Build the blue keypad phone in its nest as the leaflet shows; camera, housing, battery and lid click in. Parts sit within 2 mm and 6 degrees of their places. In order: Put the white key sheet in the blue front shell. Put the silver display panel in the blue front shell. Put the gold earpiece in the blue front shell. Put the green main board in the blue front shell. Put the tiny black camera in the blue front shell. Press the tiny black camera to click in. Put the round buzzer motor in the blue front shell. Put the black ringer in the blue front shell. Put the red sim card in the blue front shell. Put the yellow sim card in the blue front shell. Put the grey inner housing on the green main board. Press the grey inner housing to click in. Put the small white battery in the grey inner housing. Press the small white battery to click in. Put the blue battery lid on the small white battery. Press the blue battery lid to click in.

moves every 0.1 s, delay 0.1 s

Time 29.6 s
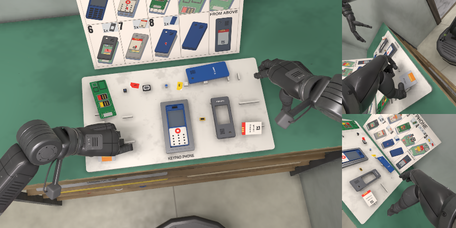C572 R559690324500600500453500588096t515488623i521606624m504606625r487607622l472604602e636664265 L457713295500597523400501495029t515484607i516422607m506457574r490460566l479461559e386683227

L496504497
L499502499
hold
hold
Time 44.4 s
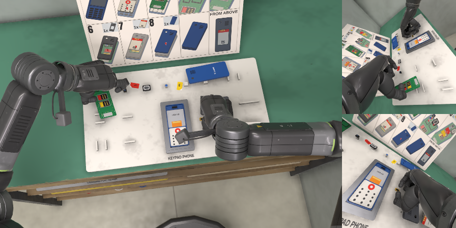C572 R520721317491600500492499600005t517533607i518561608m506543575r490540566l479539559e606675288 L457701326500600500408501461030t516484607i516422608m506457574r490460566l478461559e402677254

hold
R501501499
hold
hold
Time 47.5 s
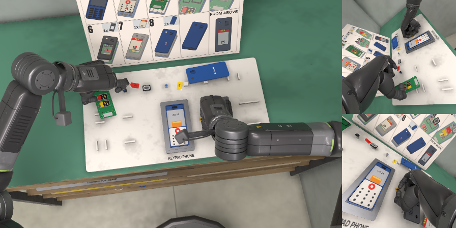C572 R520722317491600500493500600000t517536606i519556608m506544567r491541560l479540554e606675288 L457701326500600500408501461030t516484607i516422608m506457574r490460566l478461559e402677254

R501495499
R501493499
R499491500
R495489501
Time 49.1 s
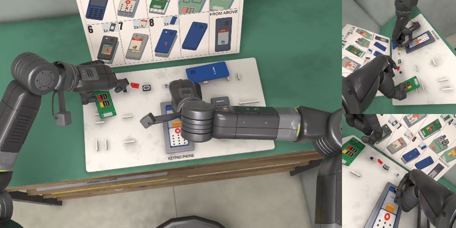C572 R501715325492600500487499599000t517536606i519556608m506544566r491541560l479540554e588672294 L457701326500600500408501461030t516484607i516422608m506457574r490460566l478461559e402677254

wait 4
R502501499500502502500
R502502499500505503500
R502503499500505502500
R501503499500503501500
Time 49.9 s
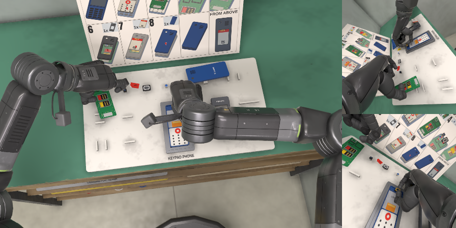C572 R501716325489599500492499600000t517536606i519556608m506544566r491541560l479540554e588673294 L457701326500600500408501461030t516484607i516422608m506457574r490460566l478461559e402677254

R501503499
R501502499
hold
hold
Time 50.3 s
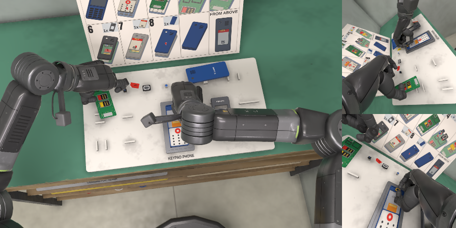C572 R501717325489599500493499600000t517536606i519556608m506544566r491541560l479540554e588674294 L457701326500600500408501461030t516484607i516422608m506457574r490460566l478461559e402677254

hold
Rt500501499i500498499
Rt501500500i500499500
Rt500499500i500501500
Rt500498500i500502500
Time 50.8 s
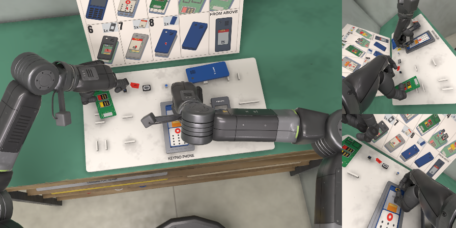C572 R501717325489599500493499600000t518535606i519556608m506544566r491541560l479540554e588674294 L457701326500600500408501461030t516484607i516422608m506457574r490460566l478461559e402677254

Ri500503500
Rt500499500i500503500m500500502r500500502l500500502
Rm500500506l500498503
Rm500500506
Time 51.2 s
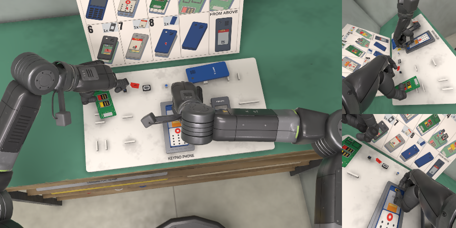C572 R501717325489599500493499600002t517534606i519559608m506543569r491541561l478540556e588674294 L457701326500600500408501461030t516484607i516422608m506457574r490460566l478461559e402677254

Rm500500505r500500502l501499503
hold
Rr499500502
Rr499500502 L500502500499500501500
Rr500500502 L499508500497500502500
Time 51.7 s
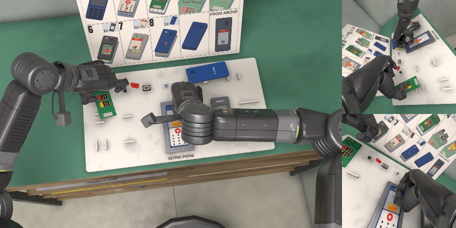C572 R501717325489599500493499600002t517534606i519559608m506543574r490541564l479539559e588674294 L457701326500600500408501461030t516484607i516422608m506457574r490460566l478461559e402677254

Rl500500501 L497514500495500504500
L496516500494501505500
Rr500499501 L495515500493502506500
L494515501492501506500
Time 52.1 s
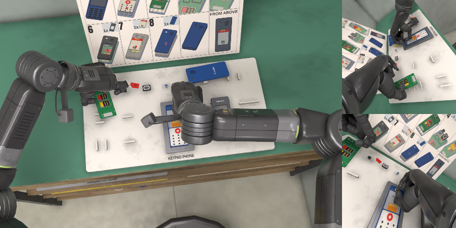C572 R501717325489599500493499600002t517534606i519559608m506543574r490541565l479539560e588674294 L455707326495600493408492462030t516484607i516422608m506457574r490460566l478461559e405678257

L495515501493501506500
L495514500494501505500
L497511499496501503500
L499507499
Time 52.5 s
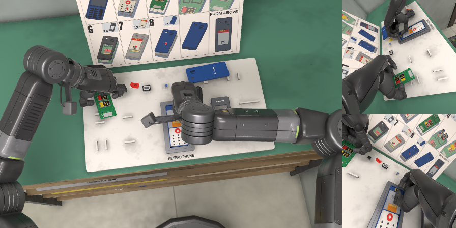C572 R501717325489599500493499600002t517534606i519559608m506543574r490540566l479539560e588674294 L452714327487598483408482465030t516484607i516422608m506457574r490460566l478461559e408678259

L501503499500500501500
L501500499
hold
hold
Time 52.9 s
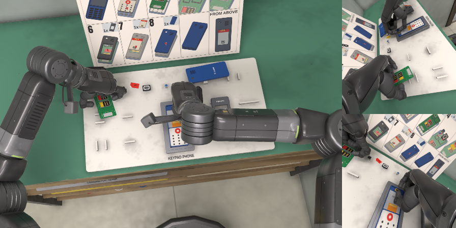C572 R501717325489599500493499600002t517534606i519559608m506543574r490540566l479539560e588674294 L452715326486597482408481466030t516484607i516422608m506457574r490460566l478461559e408679259

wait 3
L501502500
L501506500
L501508499
L500508499
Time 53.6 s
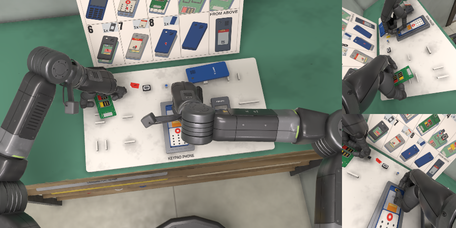C572 R501717325489599500493499600002t517534606i519559608m506543574r490540566l479539560e588674294 L452717327487597482408481465030t516484607i516422608m506457574r490460566l478461559e408680259

L500506499
L500504499
L501501499
L501500499
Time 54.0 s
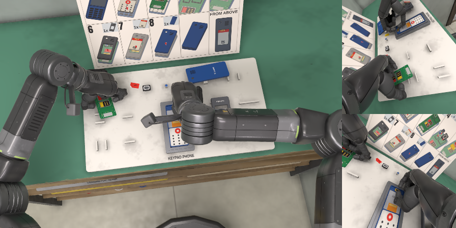C572 R501717325489599500493499600002t517534606i519559608m506543574r490540566l479539560e588674294 L452720327487597482408481465030t516484607i516422608m506457574r490460566l478461559e408681259

hold
hold
hold
L501500499
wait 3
Lt501496499i501505500
hold
Lt501495499i501505500
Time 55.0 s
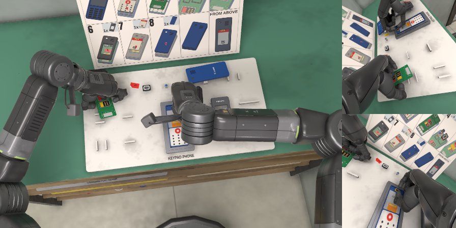C572 R501717325489599500493499600002t517534606i519559608m506543574r490540566l479539560e588674294 L452720327487598482408481465027t516482607i516425607m506457574r490460566l478461559e408681259

Lt500499500i500501500
Lt500498500i500503499m500500499r500500499l501500499
Lm500500497r500500497l501500497
L500500499t500497499
Li501504499m500500497r500500497l500500497
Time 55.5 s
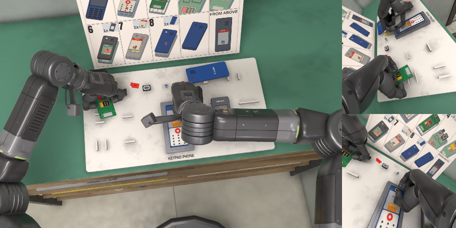C572 R501717325489599500493499600002t517534606i519559608m506543574r490540566l479539560e588674294 L452720327487597482408481466025t517481606i516426607m506457572r490460563l479461557e408681259

Lm500500497r500500497
Lt500498500m500500497l500499498
hold
L501498499500501500500i500504499m500499498r500499499l500499499
L503498499500502500500
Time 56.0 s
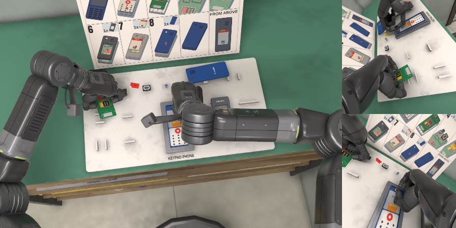C572 R501717325489599500493499600002t517534606i519559608m506543574r490540566l479539560e588674294 L452720327487597482408481466024t517480606i517426607m506457568r490460561l479460554e408681259

L505497500500504500500
L506498500500505500500m500500499r499499499
L507498501500505500500
L508498501500506500500
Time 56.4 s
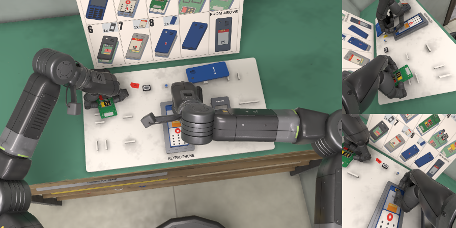C572 R501717325489599500493499600002t517534606i519559608m506543574r490540566l479539560e588674294 L454720327486597483406481471025t517481607i516426607m506456566r490459560l478460554e410681261

L509498501500506500500
L508498500500506500500
L507499500500505500500
L506499500501504500500
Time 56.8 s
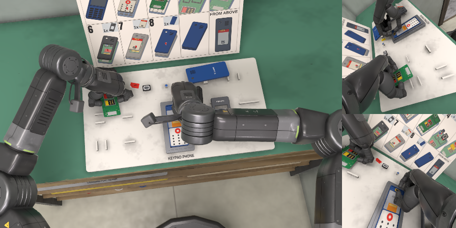C572 R501717325489599500493499600002t517534606i519559608m506543574r490540566l479539560e588674294 L457720328484597484404481479025t517481607i516426607m506456566r490459559l478460554e413681263

L504499500501503500500
hold
hold
hold
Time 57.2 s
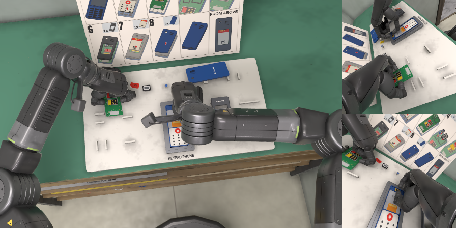C572 R501717325489599500493499600002t517534606i519559608m506543574r490540566l479539560e588674294 L458720328484598485403481482025t517481607i516426607m506456566r490459559l478460554e414681264

Lt499499500i500502500
Lt501500500i500501500
Lt499501500i500499500
Lt498502500i500498499
Lt500503501i500497500
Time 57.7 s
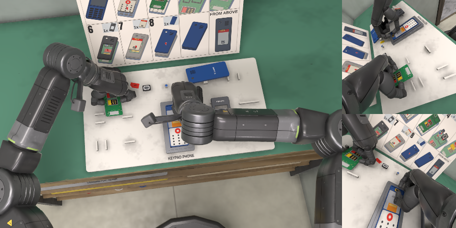C572 R501717325489599500493499600002t517534606i519559608m506543574r490540566l479539560e588674294 L458720328484598485403481482026t516482607i516425607m506456566r490459559l478460554e414681264

Lt500502500i499497500m500500503r500500502l500500502
Lm500501505r500500503l500501504
Li500499500m500500506r500500503
Lm500500504l501501503
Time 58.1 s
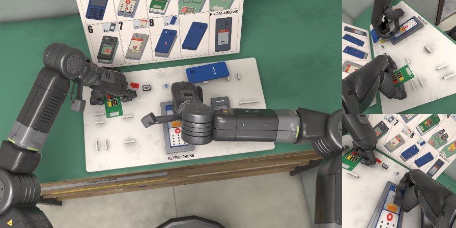C572 R501717325489599500493499600002t517534606i519559608m506543574r490540566l479539560e588674294 L458720328484598485403481482029t516484607i516423607m506456571r490459562l478460557e414681264

Lm500500503r500500502
Lr500500502
Lr500500502l500500501
hold
L501497499r500501501
L500495499
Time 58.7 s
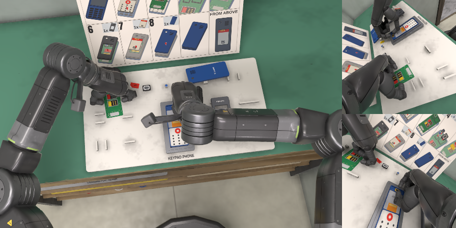C572 R501717325489599500493499600002t517534606i519559608m506543574r490540566l479539560e588674294 L458719328484598485403481482029t516484607i516423607m506456574r490459565l478461559e414681264

L500491499501500499500
L500488498504500496500
L500486498506500493500
L499488497508501491500
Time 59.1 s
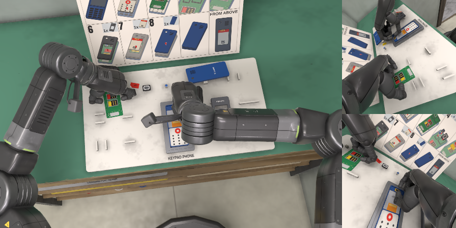C572 R501717325489599500493499600002t517534606i519559608m506543574r490540566l479539560e588674294 L458715328489599490403487481029t516484607i516423607m506456574r490460566l478461559e411681262

L499491498508501491500
L499495498507500493500
L500498498504500495500
hold
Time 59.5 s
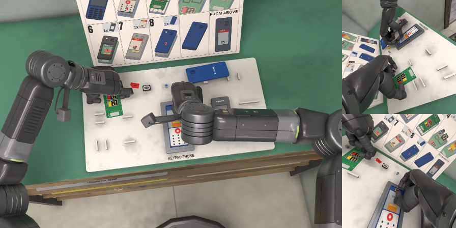C572 R501717325489599500493499600002t517534606i519559608m506543574r490540566l479539560e588674294 L457713328499600500402499481029t516484607i516423607m506456574r490460566l478461559e407683258

L501499499
hold
hold
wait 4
R501495499 L501499501497499500500t500501500i500499500
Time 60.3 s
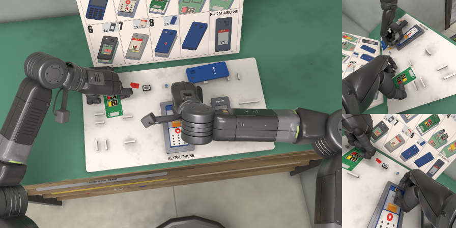C572 R501717325489599500493499600002t517534606i519559608m506543574r490540566l479539560e588674294 L458713328500600500402500482029t516484607i516423607m506456574r490460566l478461559e407684258

R502491499 L500500503494499500500
R504486500500497500500 L500503504492499500500
R508483502500492500500 L500506504492498500500
R516479505501485499500 L501506503494498500500
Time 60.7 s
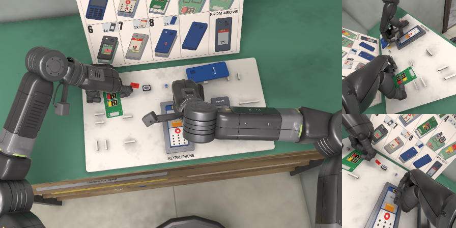C572 R503713325489599500488499599002t517534606i519559608m506543574r490540566l479539560e590672294 L457715329501599489402498480030t516484607i516422607m506456574r490460566l478461559e411683261

R524476506501478498500 L501505501
R531477508501471498500
R535479510500466498500
R539484511501463497500
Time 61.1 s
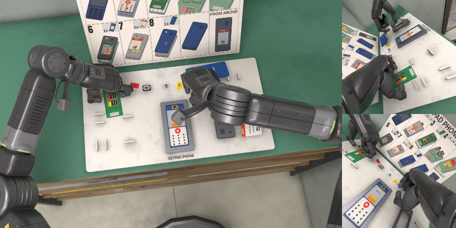C572 R514704329493600497452499587002t517534606i519559608m506543574r490540566l479539560e605670288 L457717330501599487402498479030t516484607i516422607m506456574r490460566l478461559e412683262

R540489512502461497500
R540494512503460498500e523505487
R539497511503461498500
R535498510503465498500
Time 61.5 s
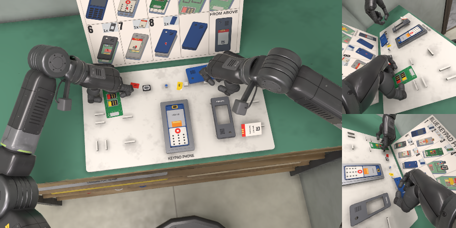C572 R531701334498600498413499549002t517534606i519559608m506543574r490540566l479539560e616672283 L457717330501599487402498479030t516484607i516422607m506456574r490460566l478461559e412683262

R530499508502469499500
R523499506502476499500
R517499504502482499500 L500499499
R509499501
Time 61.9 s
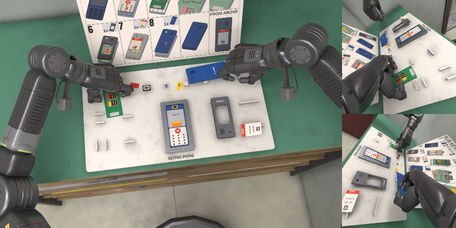C572 R541701338499600500401499515002t517534606i519559608m506543574r490540566l479539560e616674283 L457717330501599487402498479030t516484607i516422607m506456574r490460566l478461559e412683262

R503499499500497500500
R500499499
hold
hold
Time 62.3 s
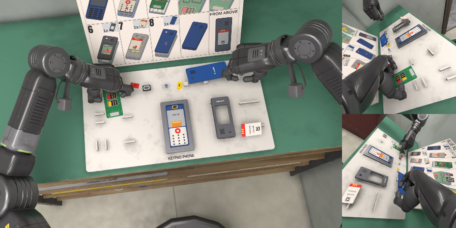C572 R542701338499600500401499512002t517534606i519559608m506543574r490540566l479539560e616674283 L457717330501599487402498479030t516484607i516422607m506456574r490460566l478461559e412683262

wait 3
L500502499
L499504499
L499506499
L499506499
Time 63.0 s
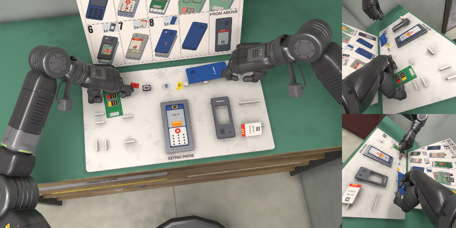C572 R542701338499600500401499512002t517534606i519559608m506543574r490540566l479539560e616674283 L457718330501599487402498479030t516484607i516422607m506456574r490460566l478461559e412684262

L500505499
L500503499
hold
hold
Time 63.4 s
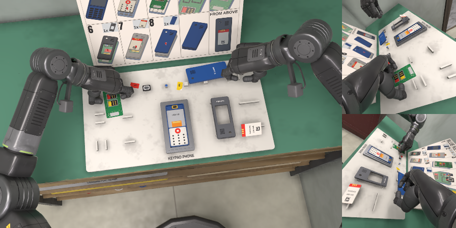C572 R542701338499600500401499512002t517534606i519559608m506543574r490540566l479539560e616674283 L457720330501599487402498479030t516484607i516422607m506456574r490460566l478461559e412685262

L500499499
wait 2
L500500499499501500500
hold
L501501500
L500501500
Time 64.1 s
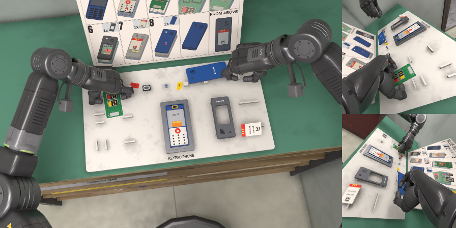C572 R542701338499600500401499512002t517534606i519559608m506543574r490540566l479539560e616674283 L457721330501599486402498480030t516484607i516422607m506456574r490460566l478461559e412685262

L500501499
hold
hold
hold
